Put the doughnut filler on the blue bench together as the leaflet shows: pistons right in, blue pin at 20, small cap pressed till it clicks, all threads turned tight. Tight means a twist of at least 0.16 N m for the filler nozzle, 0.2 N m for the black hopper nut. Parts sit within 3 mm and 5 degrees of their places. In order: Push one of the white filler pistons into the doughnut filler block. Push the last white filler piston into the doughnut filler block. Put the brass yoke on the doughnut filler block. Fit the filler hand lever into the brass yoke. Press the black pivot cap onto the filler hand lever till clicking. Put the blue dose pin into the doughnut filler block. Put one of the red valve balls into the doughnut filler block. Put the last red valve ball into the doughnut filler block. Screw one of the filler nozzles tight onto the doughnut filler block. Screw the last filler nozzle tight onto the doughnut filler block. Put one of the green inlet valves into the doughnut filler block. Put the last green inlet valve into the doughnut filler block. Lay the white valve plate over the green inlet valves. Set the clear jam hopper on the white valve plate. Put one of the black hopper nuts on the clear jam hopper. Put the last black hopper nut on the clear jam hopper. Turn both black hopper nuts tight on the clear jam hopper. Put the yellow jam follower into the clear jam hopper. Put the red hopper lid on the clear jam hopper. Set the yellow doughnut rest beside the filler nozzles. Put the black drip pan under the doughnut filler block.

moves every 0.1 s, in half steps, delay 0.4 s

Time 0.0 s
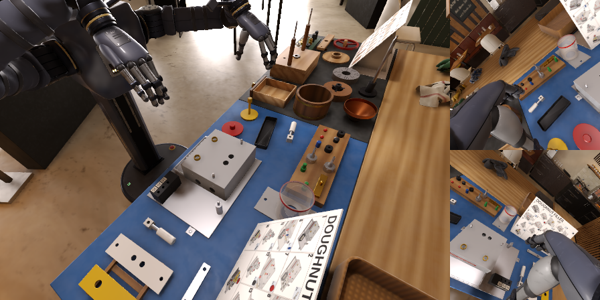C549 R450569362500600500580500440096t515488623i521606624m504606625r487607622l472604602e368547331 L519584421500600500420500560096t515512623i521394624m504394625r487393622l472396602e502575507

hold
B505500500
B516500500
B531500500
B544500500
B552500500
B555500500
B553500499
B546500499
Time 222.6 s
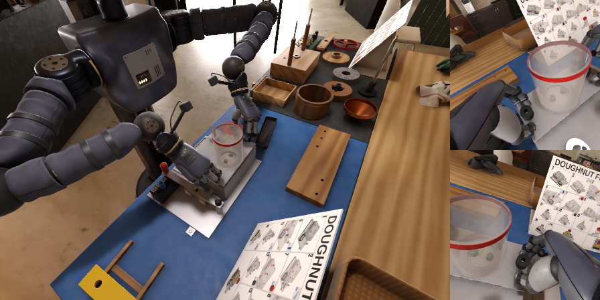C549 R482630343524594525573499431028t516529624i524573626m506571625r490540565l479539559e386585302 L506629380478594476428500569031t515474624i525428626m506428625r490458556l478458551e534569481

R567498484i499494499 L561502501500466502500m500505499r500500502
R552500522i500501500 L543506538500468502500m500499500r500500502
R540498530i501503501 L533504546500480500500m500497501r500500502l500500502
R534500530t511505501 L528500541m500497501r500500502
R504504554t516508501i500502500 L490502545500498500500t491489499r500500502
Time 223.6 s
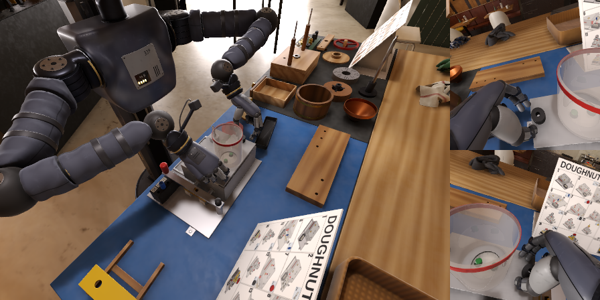C549 R488630346523594525573500432033t514523625i524569626m506572626r490540566l479539559e393585302 L510631384489594467405499531031t515477625i523431625m506431625r490459563l478459556e535573475

R489506450i497490499m498482495 L506500446t501501500i501510499l500501501
R541504448i497484498m499493498e527494500 L546502469i501503499l501501501
R563498485i499493499m500501501 L559502511i501500500m501503500
R557498527i500499500m500504502 L545502547i500498500m501500500r500500501
R544498532i500502500 L530500548t499500500l500500501e503494560
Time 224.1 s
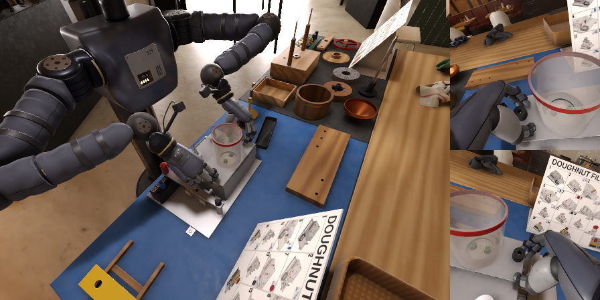C549 R478631341524594525573499432034t516525624i525579626m507569625r490540566l479539559e380584302 L504630374489594467405500531031t515475624i523430625m505427626r490459565l478460558e534573462

R536502533t511503501 L527500543t492494499e501492551
R504504554t515507501i500501500 L490502545t491488499e500498529
R468504569500500500500t519513501 L448504541t493485498e499504494
R445504527t508507500 L440502503500500500500t498494499e499506457
R438502474t501500500 L454496459t501500500e497502432
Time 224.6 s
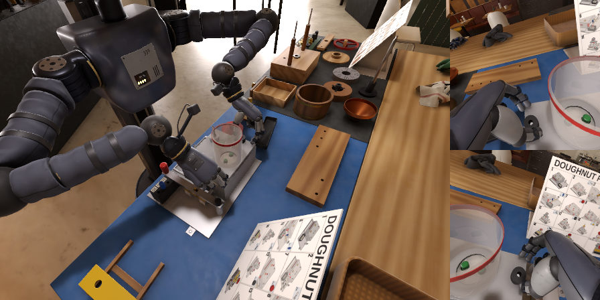C549 R488630339523594525572500431036t500517623i523568625m506569625r490540566l479539559e390584302 L512630378489594467405500532041t521487625i524431625m507431625r490459566l479461559e535573471

R441504454500502500500t497498500 L465496439
R445506451m497486496 L472498434t502502501i501509500
R486506446m497482495 L506500446500506502500i500509499
R539504447502504502500i496485498 L548502470i500503500m501507499
R563498485m500500501e556500498 L559500511i500499500e505492548
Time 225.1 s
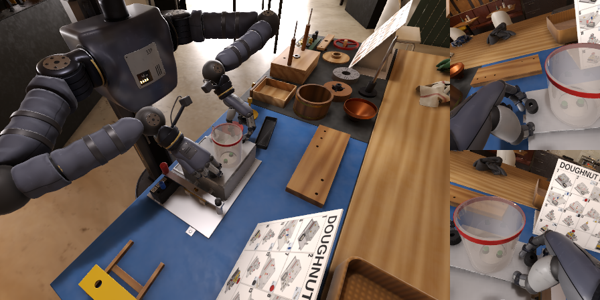C549 R482630347524594525574499433037t518526624i525572626m510583628r490540566l479539559e388585302 L505631381490594467404500529033t514474624i523422626m506430625r490459566l479460559e534573468

R557498527i500499500m501503501e562500500 L545502545e507490559
R544498532498500500500i501502501m501503501e555504502 L532500548m500499500
R534502530500498498500t511503501 L525498543t492494499
R503504552t515508501 L490500543t491488498
R467504566t517514500 L448504540t493486497
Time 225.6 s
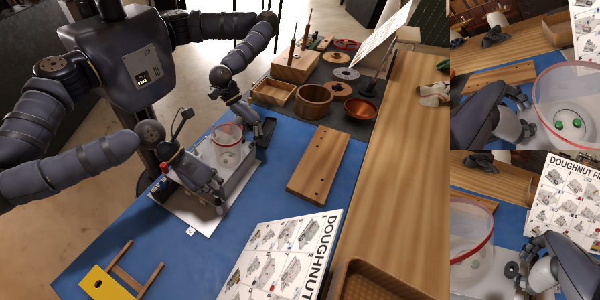C549 R486631337523594525572500431030t510522624i523567625m506567625r490540566l479539559e385584302 L511630374488594467405499532032t521478625i524431626m507431625r490459566l479460559e534573465

R445502525t506507500 L438502500t498495499e500502455
R441498472t499501500 L452496458t501500500
R443502454t497498500m498497499 L465496439t502502501
R447504453502504502500t497498500m496486497 L473498437i501510499
R488504446i496490498m496482496e473486500 L506498446i500510498m501502501
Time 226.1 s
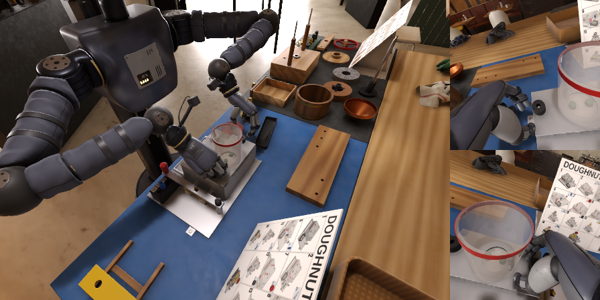C549 R486631350523594525573500432029t518526624i524569626m507569625r490540566l479539559e393586302 L507631385488594467405499532028t513474624i524431626m507430625r490459566l479460559e535574474

R539504445i496483498e523488497 L541498454m503503502
R558502478i498490498m500499500e553500500 L555502502i500501500m501504500
R556500525i500499500m501503501 L543502545i500498501m501501500
R547496535i500502501 L533500553
R538500533t509502501i501503501 L527500545m500499500e502496554
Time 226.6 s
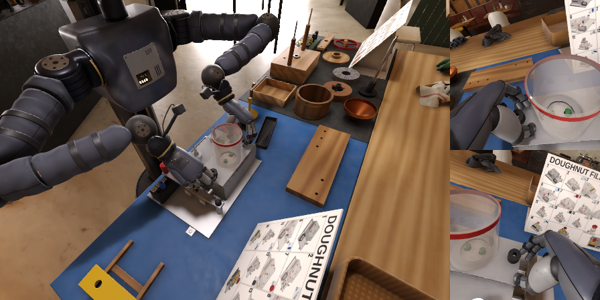C549 R479630338524594525573500431030t515524624i524571625m506567624r490540566l479539559e380583302 L506630373489594468405500531030t515475625i524433625m506429625r490459566l479460559e534574461

R504502554t515506501 L490502545t489489498i500499500e500494529
R466504568t518513501 L448504541t491486498e499500494
R445504527498500500500t508507500 L442502503t498495499
R441502472t501501500 L456496459t501500500
R441504452t498499500 L465496439
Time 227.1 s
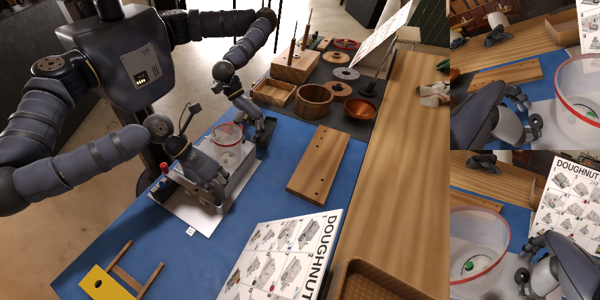C549 R489630342523594525573501431039t506515624i524569625m506569625r490540566l479539559e392584302 L513630381489594468405500532037t517483625i524431626m507431625r490459566l479460559e535573473

R446504449502506502500t497498500m495487497 L472498432i501509499
R488504446t498499500m496482496e473488500 L506500446i500509499m501504500e500496473
R541502448i496484498m499493498e525494499 L549502472i500502500m500508499e504492517
R563498485i498493499m501500500e553502500 L560500514t500501500
R554500526i499499500m501503501e557504501 L543504545i500499500m500501500
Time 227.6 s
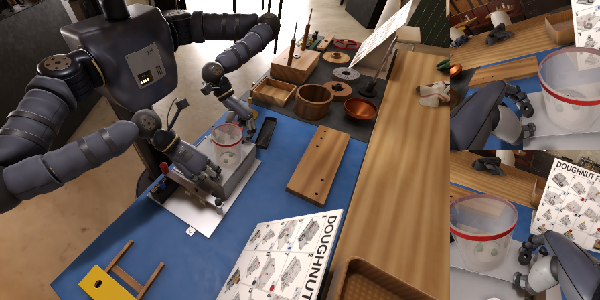C549 R480630344524594524574499433040t516525624i528581627m508579627r490540566l479539559e384585302 L505630378490594467405500530034t514475624i524427626m506424626r490459566l479460559e534574465

R527500527498498500500i500502500 L518500537t499500500i500499500m500499500
R511502515t510503500 Lt492494499
Rt513505501 L511500507t491490499
R511502505t514507500 Lt492489498
R509502504t514510500 Lt493486498
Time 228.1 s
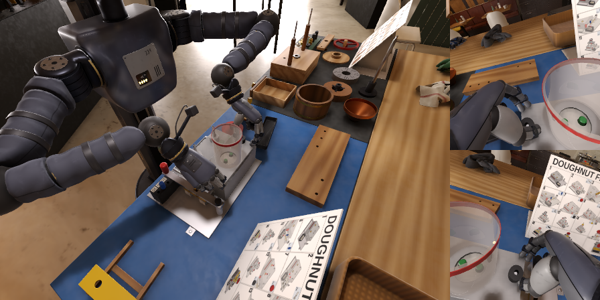C549 R487630339523594525572500431032t504521624i523568625m507569625r490540566l479539559e387583302 L512630376488594467405499532036t522483625i524431625m506432625r490459566l479460559e535573468

Rt513513499 Lt494484498
R505502495500502500500t508515498 L507502495t497483497
R509502496t503514498 L513502499t501484497
R525502499t500513498m499502501 L524500510t504485498
R515502516t498511498 L508500520t507488498
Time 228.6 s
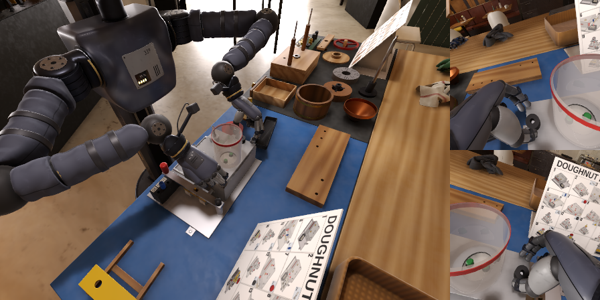C549 R488630341523594525573500432037t517517625i523569625m507569625r490540566l479539559e390584302 L512630379488594468405499532037t512483625i524431625m506431625r490459566l479460559e535573471

R471502547t497508498 L456500533t506496500
R440502550t494497501 L427500523t503507502e500504473
R437502506t494493501 L442498485t501509502e498500444
R447504470t496492501m500496499 L467498454t500508501e496502436
R443506461m498487497 L469500438i501509499e493504431
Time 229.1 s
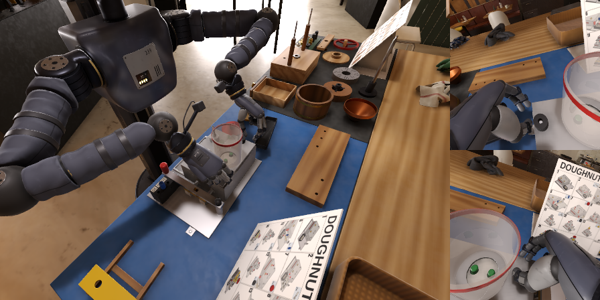C549 R490630344524594524573500431022t522532623i523569625m506570625r490540566l479539559e394584302 L513631382489594467405500532020t513466622i524431625m506431625r490459566l479460559e535573475

R460506458t499498500m499483496 L484500443i500512498e494502454
R513504450i496485498m499489497 L526502459i500505499m501507499e499496494
R557500464i498487499m500499500 L560502489i501500500m501507499e505496534
R564500506i500498500m500503501 L559502530i500498501m500502500e506498557
R551500530 L538502548m500499500
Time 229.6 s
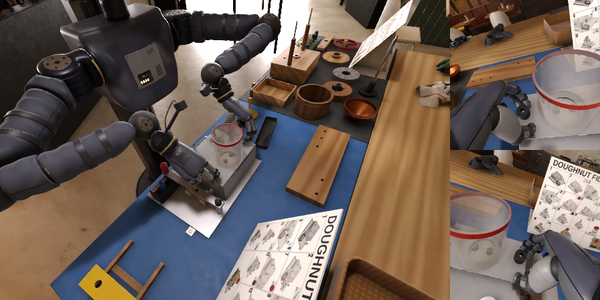C549 R478630343524594524573499432037t516525624i526582626m506572626r490540566l479539559e382584302 L504630376489594467405500531034t515475624i524430626m506424626r490459566l479460559e534574463

R539498529i501503501 L531498544
R524504538t513504501i500502500 L515498540t492490499
R487506567t517508502i500501500e518504502 L471502545t492485498
R458504558t519512501 L440504528t496488498
R441502505t505504500 L444500483t500498500e498504444
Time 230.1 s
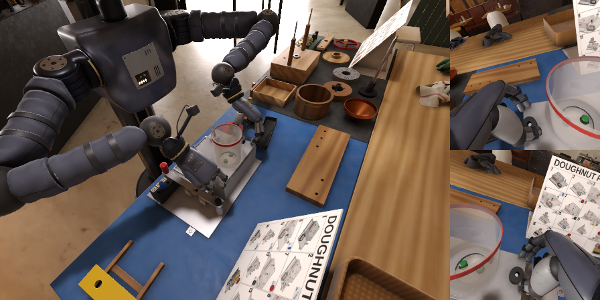C549 R488630339523594524573500431033t501520623i523568625m506569625r490540566l479539559e388584302 L512630378488594468405499532040t522486625i524431626m506431625r490459566l479460559e535573469

R438504466t499500500m500496499 L460496450t502502501e495498429
R439506453t496498500m498490497 L465498435t502503501i501504499e494496427
R461506454m498482496 L485500439i501511498
R512504445502504502500i495486498m499485496 L526500457t501501500m501508500
R552498459i496485498m500498500 L558500487i500501500m500507500
